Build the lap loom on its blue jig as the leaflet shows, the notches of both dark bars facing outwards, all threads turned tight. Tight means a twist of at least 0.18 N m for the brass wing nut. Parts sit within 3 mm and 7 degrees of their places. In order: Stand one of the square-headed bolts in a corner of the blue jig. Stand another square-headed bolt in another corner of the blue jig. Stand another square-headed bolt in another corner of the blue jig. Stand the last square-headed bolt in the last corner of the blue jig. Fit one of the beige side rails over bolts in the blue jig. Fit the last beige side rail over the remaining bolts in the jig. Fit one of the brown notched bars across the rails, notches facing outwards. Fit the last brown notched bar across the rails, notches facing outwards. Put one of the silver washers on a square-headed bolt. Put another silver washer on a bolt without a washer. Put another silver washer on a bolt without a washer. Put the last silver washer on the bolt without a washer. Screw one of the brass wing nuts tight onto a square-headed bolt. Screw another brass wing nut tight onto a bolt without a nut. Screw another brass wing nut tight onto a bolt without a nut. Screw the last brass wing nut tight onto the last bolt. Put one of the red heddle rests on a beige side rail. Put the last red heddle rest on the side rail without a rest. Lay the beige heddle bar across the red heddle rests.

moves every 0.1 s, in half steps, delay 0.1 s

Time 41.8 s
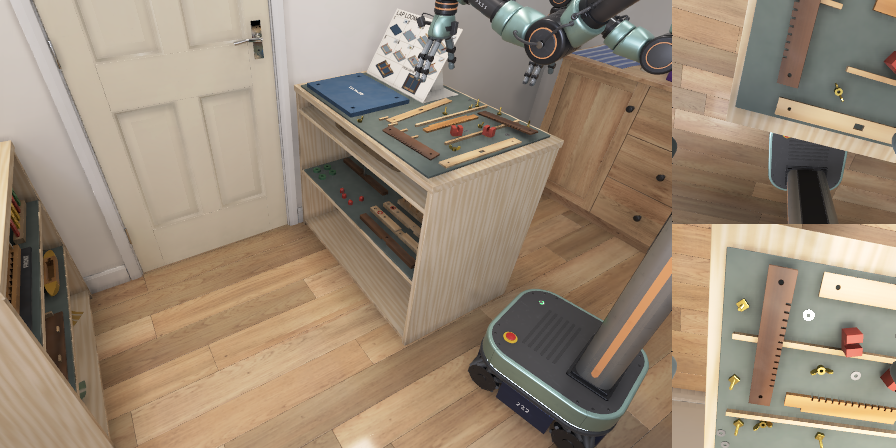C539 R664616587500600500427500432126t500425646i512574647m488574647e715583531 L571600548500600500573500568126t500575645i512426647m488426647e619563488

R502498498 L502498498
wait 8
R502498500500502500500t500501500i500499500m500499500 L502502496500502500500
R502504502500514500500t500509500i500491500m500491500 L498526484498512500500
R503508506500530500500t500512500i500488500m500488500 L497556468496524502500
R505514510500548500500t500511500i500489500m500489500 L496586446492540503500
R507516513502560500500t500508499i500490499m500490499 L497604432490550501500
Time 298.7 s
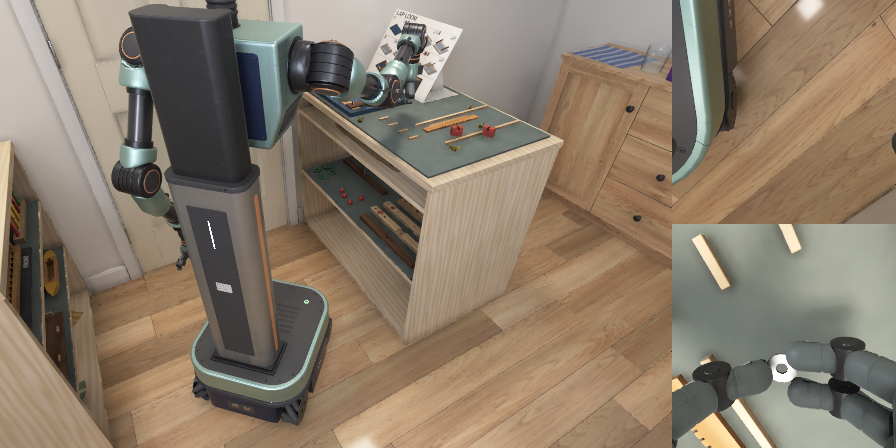C539 R561653619500600500486500599007t500485630i512509630m488509631e531616549 L370780522494600501404494528126t500575645i512426647m488426647e366652483

R398496541500488500500
R395498537500488500500
R395498533500488500500
R397498529500488500500
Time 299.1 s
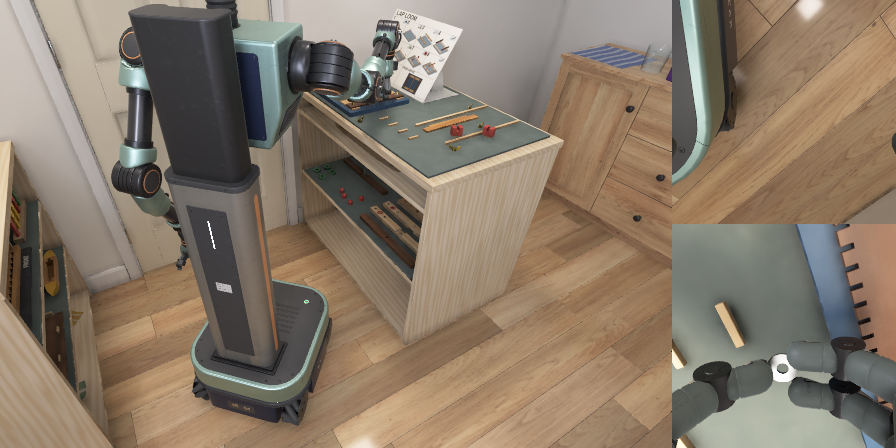C539 R540653629500600500478500597007t500485630i512510631m488510631e518615555 L370780522494600501404494528126t500575645i512426647m488426647e366652483

R402500525500488500500
R423510516500490500500
R449518508
R474516501500498502500
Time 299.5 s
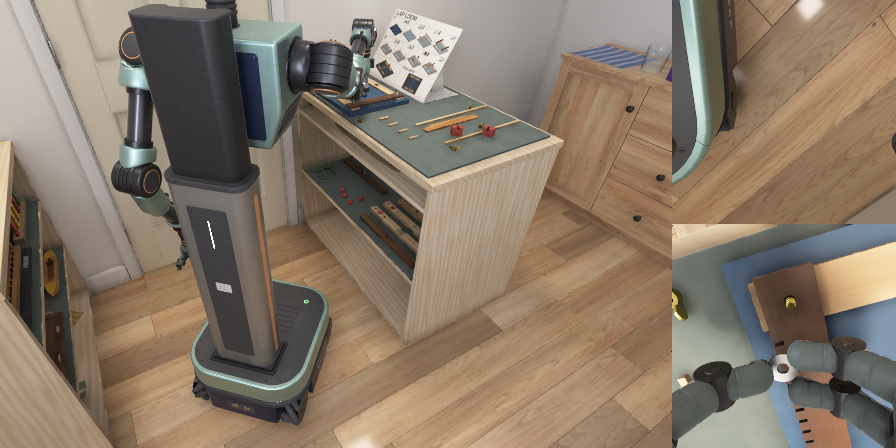C539 R521653635501600500470500595007t500486630i512510631m488510631e507614558 L370780522494600501404494528126t500575645i512426647m488426647e366652483

R492508499
R500500500
R500498498
hold
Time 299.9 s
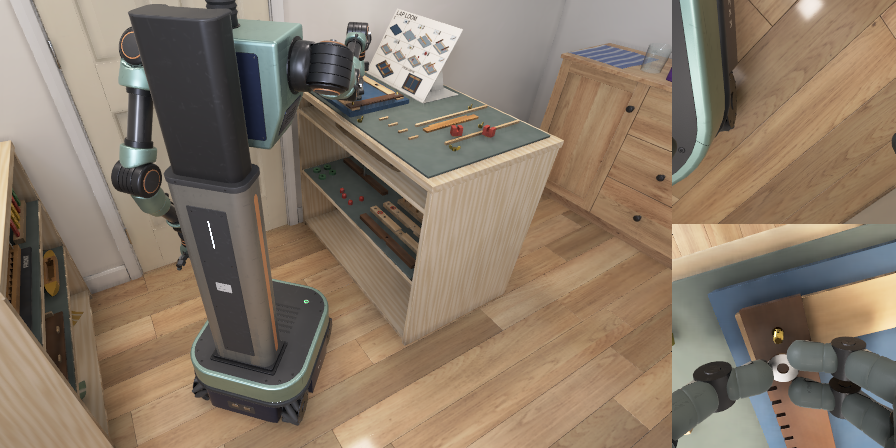C539 R517656635500600500469500595007t500486630i512510631m488510631e505615558 L370780522494600501404494528126t500575645i512426647m488426647e366652483

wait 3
R502498498
hold
R502498498
hold
hold
R498498496
R495500494
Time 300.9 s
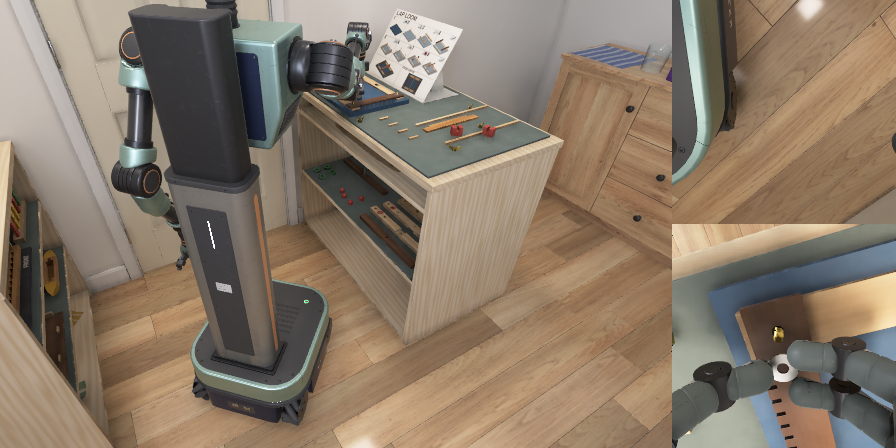C539 R517656635500600500469500595007t500486630i512510631m488510631e505615558 L370780522494600501404494528126t500575645i512426647m488426647e366652483

R491502493
R489504493
R489504493
R489504493
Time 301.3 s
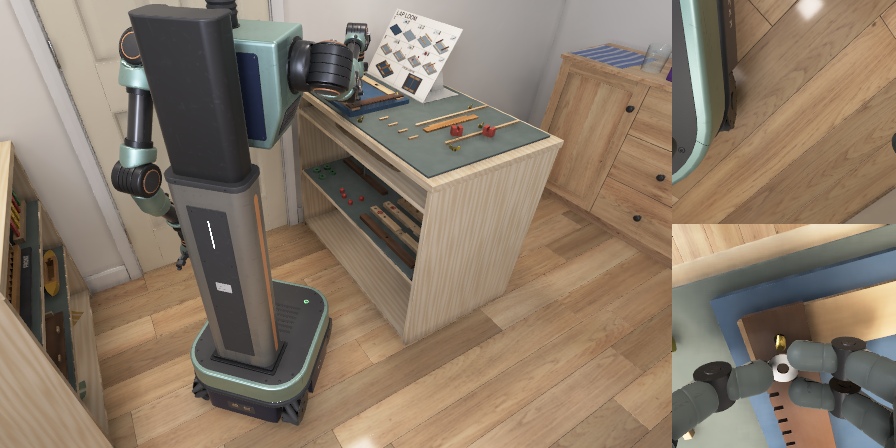C539 R516657634500600500469500595007t500486630i512510631m488510631e504616558 L370780522494600501404494528126t500575645i512426647m488426647e366652483

R491504493500500498500
R495504494
hold
R502502498
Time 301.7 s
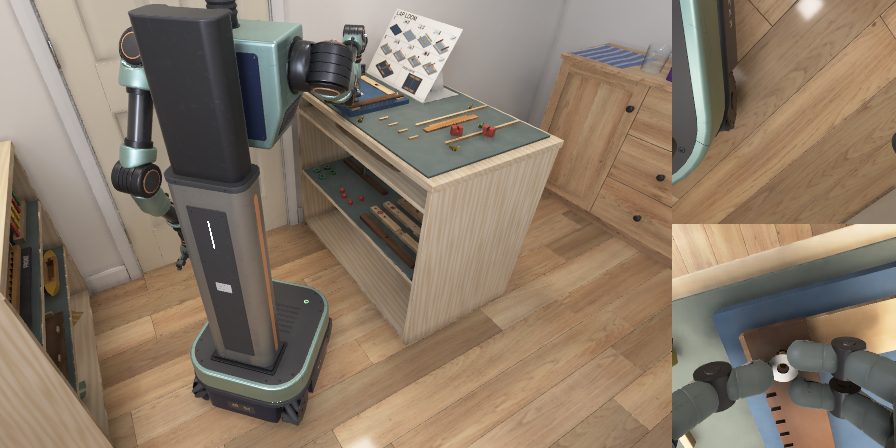C539 R514658633501600500469500595007t500486630i512510631m488510631e502618557 L370780522494600501404494528126t500575645i512426647m488426647e366652483

R504504500
R504504500
R504502500
R502504498
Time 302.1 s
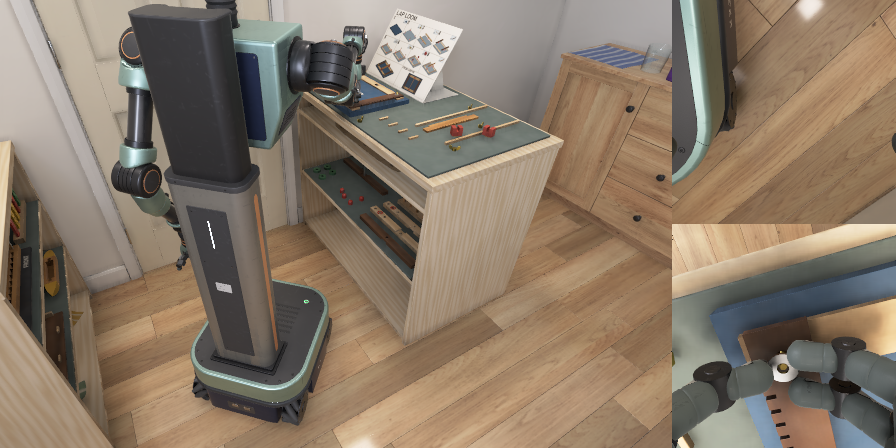C539 R515659634500600500469500595007t500486630i512510631m488510631e502618557 L370780522494600501404494528126t500575645i512426647m488426647e366652483

R502506498
R500508498
R500508498
R500508498
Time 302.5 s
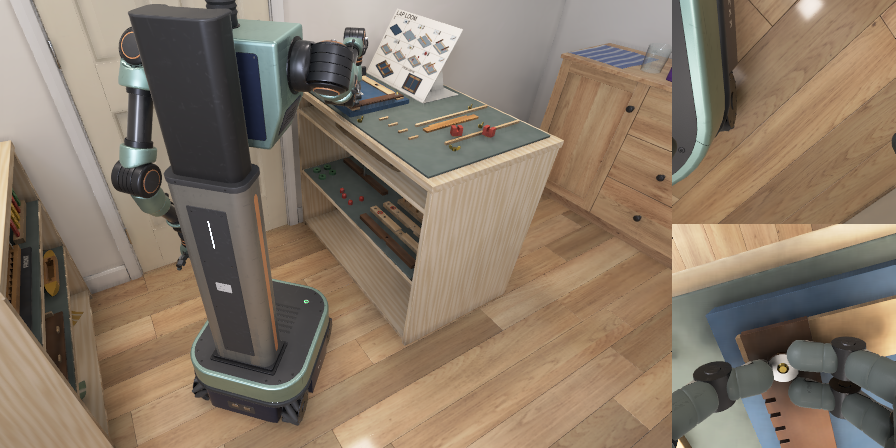C539 R515660634500600500469500595007t500486630i512510631m488510631e503618557 L370780522494600501404494528126t500575645i512426647m488426647e366652483

R500508498
hold
R500502498
R500498498
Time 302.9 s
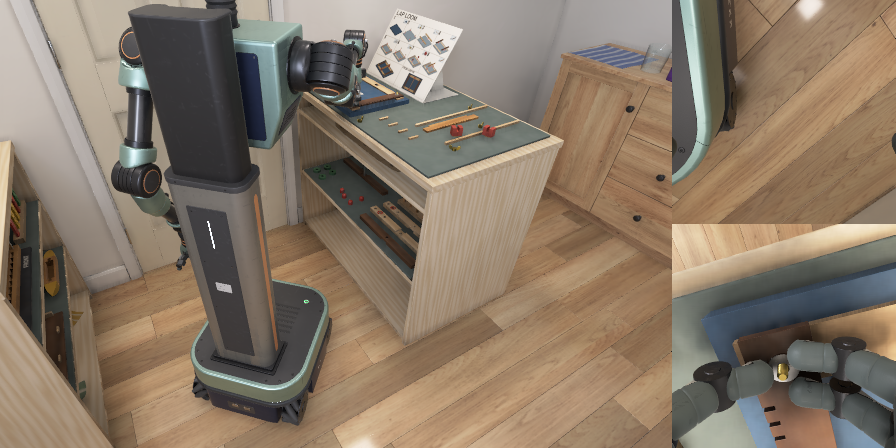C539 R515662634501600500469500595007t500486630i512510631m488510631e503619557 L370780522494600501404494528126t500575645i512426647m488426647e366652483

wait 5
Rt500502499i500499499m500498499
Rt500501500i500499500m500499500
Rt500498500i500502500m500502500
Rt500497500i500503500m500503500
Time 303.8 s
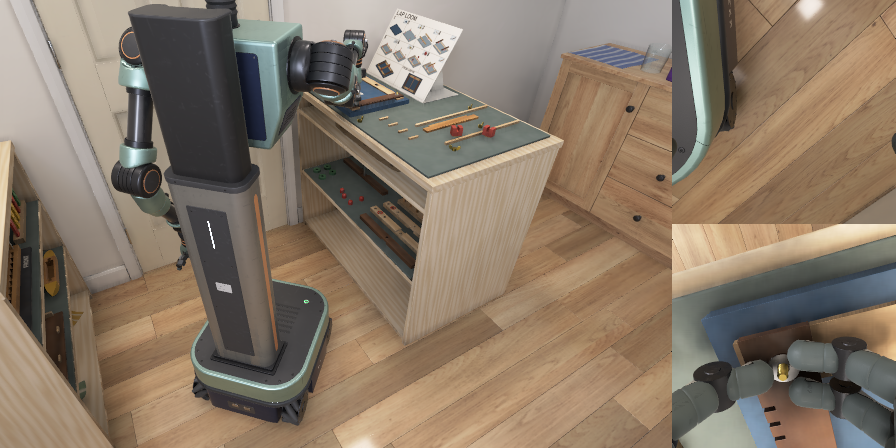C539 R515662634500600500469500595007t500486630i512510631m488510631e503619557 L370780522494600501404494528126t500575645i512426647m488426647e366652483

Rt500495500i500505500m500505500
hold
Rt500497500
hold
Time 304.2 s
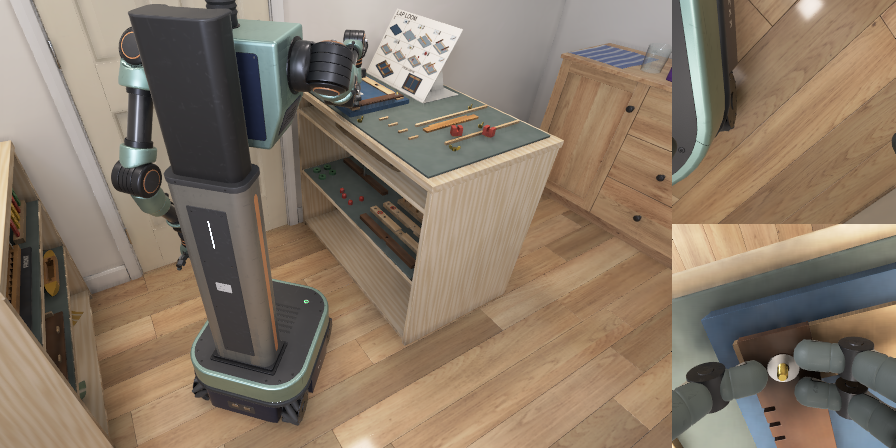C539 R515662634500600500469500595015t500482630i512514631m488514631e503619557 L370780522494600501404494528126t500575645i512426647m488426647e366652483

R500494498
R500484498t500501500
R500474498t500502500i500501500m500501500
R500464498
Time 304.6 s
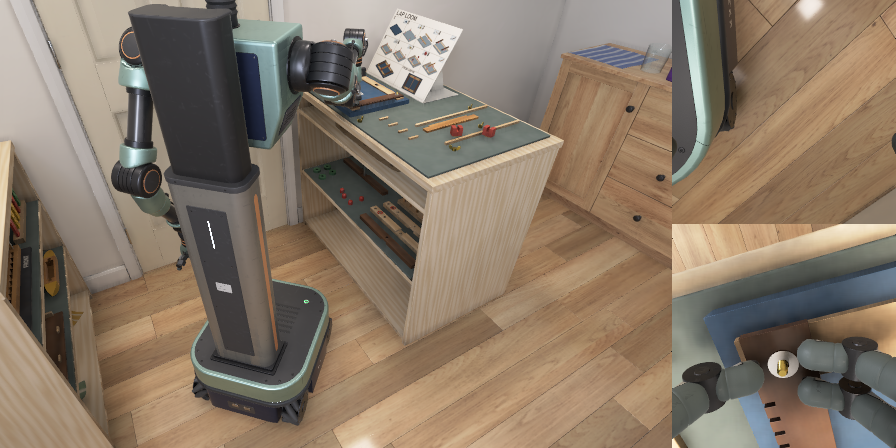C539 R515660634501600500469500595017t500481630i512515631m488515631e503618557 L370780522494600501404494528126t500575645i512426647m488426647e366652483

R500464498
R500468498t500501500
R500480498
R500490498
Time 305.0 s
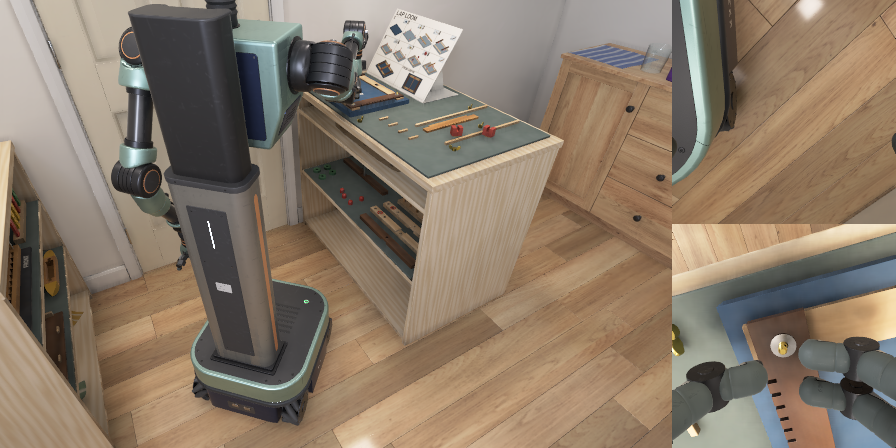C539 R515654634501600500469500595016t500483630i512516631m488516631e503616558 L370780522494600501404494528126t500575645i512426647m488426647e366652483

hold
hold
R528498499500504500500t500496500i500504500m500504500
R556498500500506500500
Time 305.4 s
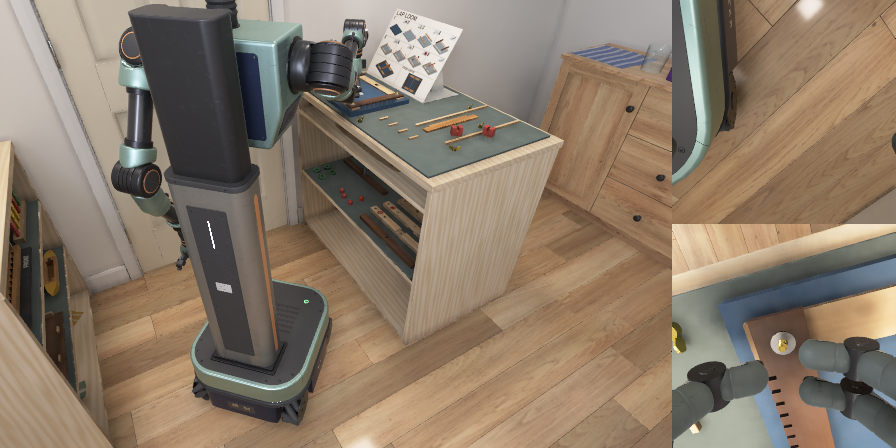C539 R515653634500600500469500595016t500483630i512516631m488516631e503616558 L370780522494600501404494528126t500575645i512426647m488426647e366652483

R584498499500510500500
R600498497500514502500
R610498492502516500500
R609498488502516500500
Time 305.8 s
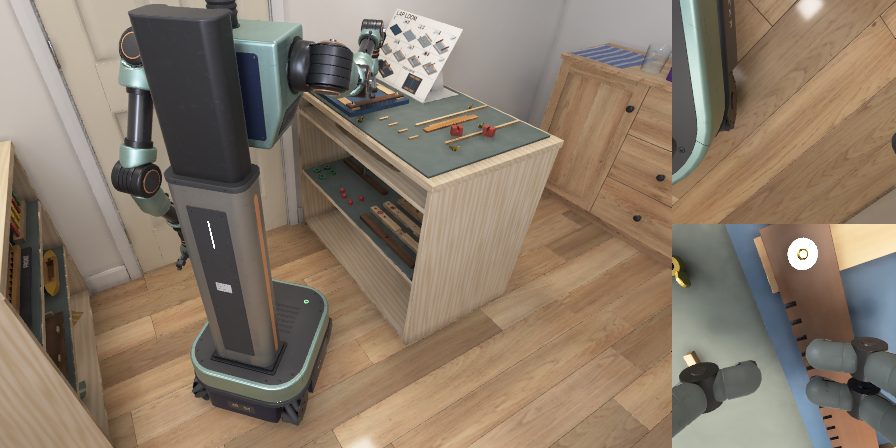C539 R533653634500600500477500597023t500479630i512520631m488519631e512612558 L370780522494600501404494528126t500575645i512426647m488426647e366652483

R605498481500516500500
R608498474500516500500
R605498467502518500500
R600500457502518500500
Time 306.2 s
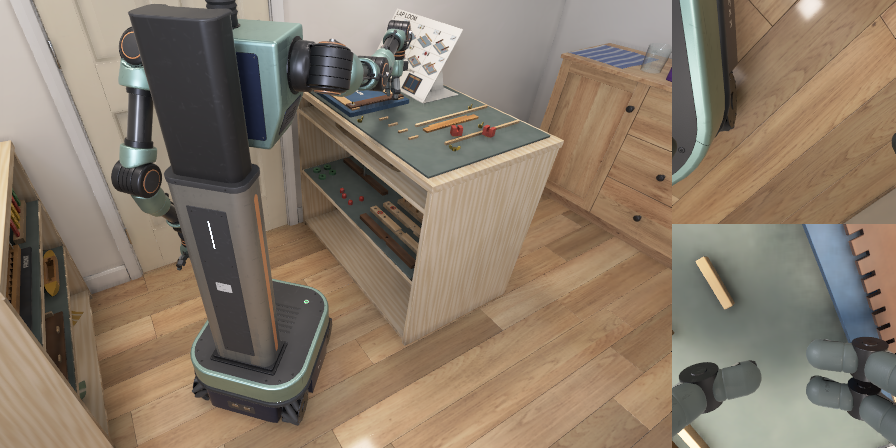C539 R555654630500600500488500599024t500479630i512520631m488520631e525606557 L370780522494600501404494528126t500575645i512426647m488426647e366652483

R595498450500518500500
R592498440500520500500
R585498431500520500500
R578500421500520500500
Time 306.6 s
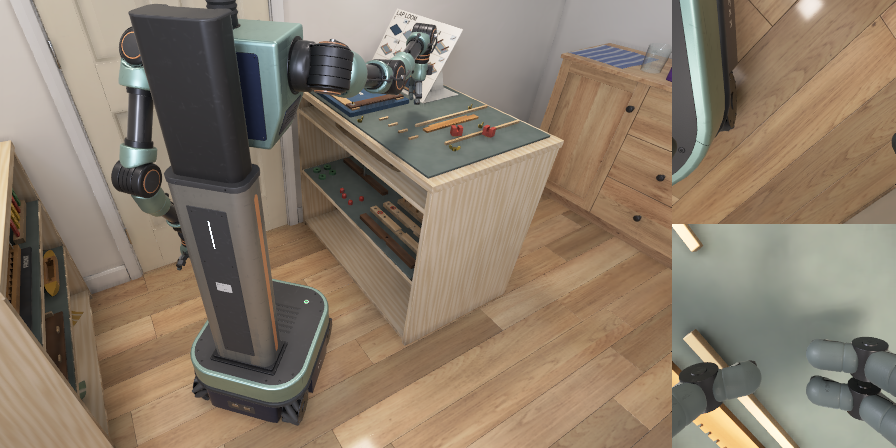C539 R574654619499600500502500600024t500479630i512520631m488520631e535607551 L370780522494600501404494528126t500575645i512426647m488426647e366652483

R569500414500520500500
R561500409500520500500
R552498402500518500500
R543498399500516500500
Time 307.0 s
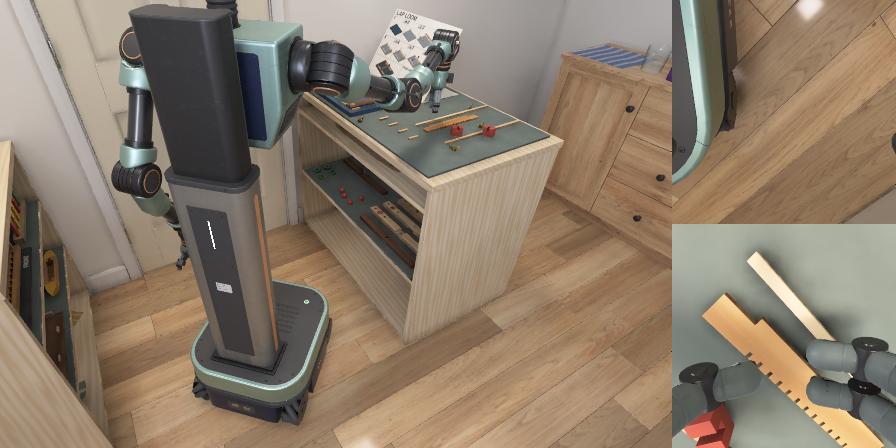C539 R588654601500600501516499599024t500479630i512520631m488520631e546615538 L370780522494600501404494528126t500575645i512426647m488426647e366652483

R535498396498516500500
R529500394498518500500
R521500395500516500500
R515500396500516500500
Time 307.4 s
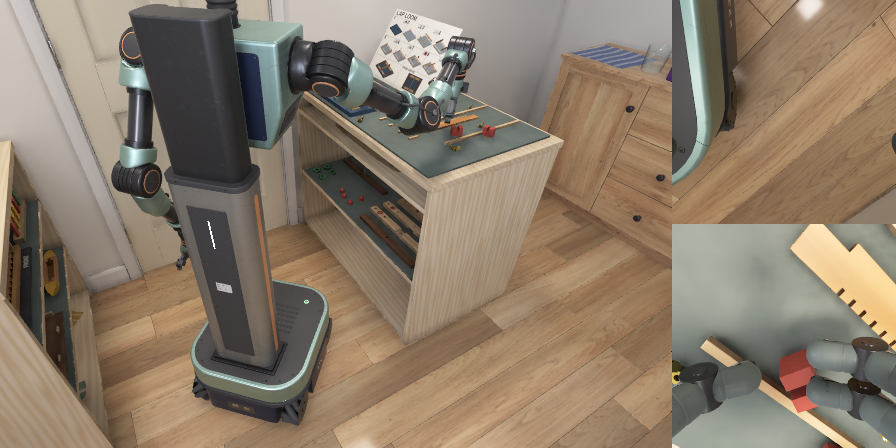C539 R596654580500600500528500596024t500479630i512520631m488520631e556622519 L370780522494600501404494528126t500575645i512426647m488426647e366652483

R510498402500514500500
R505496417500510502500
R503496433498508502500
R499496454500506502500
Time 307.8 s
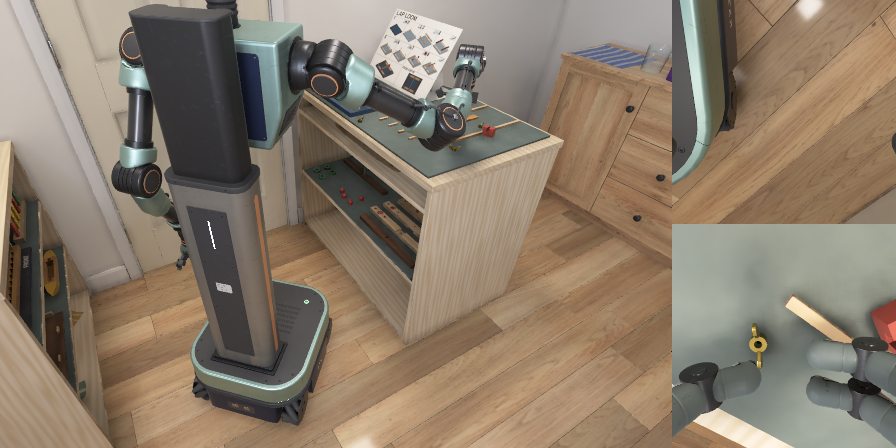C539 R598654562500600501536499593024t500479630i512520631m488520631e566619493 L370780522494600501404494528126t500575645i512426647m488426647e366652483

R497498472
hold
R498498498
hold
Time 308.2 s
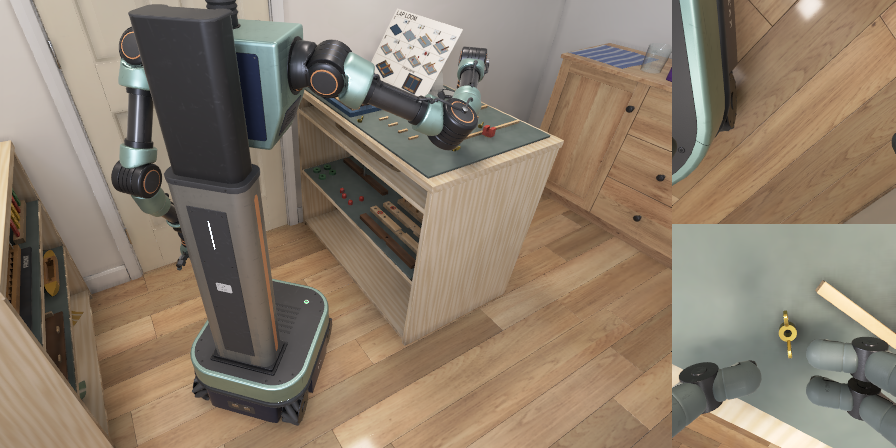C539 R597654557500600501538499593024t500479630i512520631m488520631e570612484 L370780522494600501404494528126t500575645i512426647m488426647e366652483

hold
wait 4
R496496500
hold
hold
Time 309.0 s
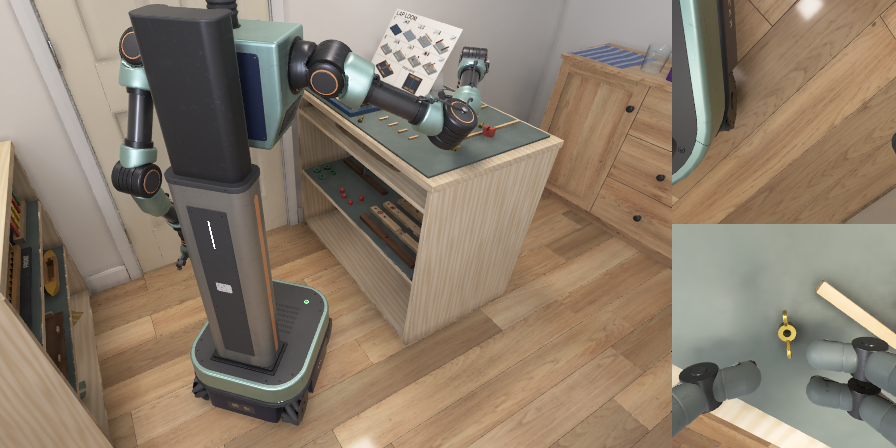C539 R597654557500600501538500593024t500479630i512520631m488520631e570612484 L370780522494600501404494528126t500575645i512426647m488426647e366652483

hold
R498520498500496500500
R500540498500492500500
R500556498498490500500
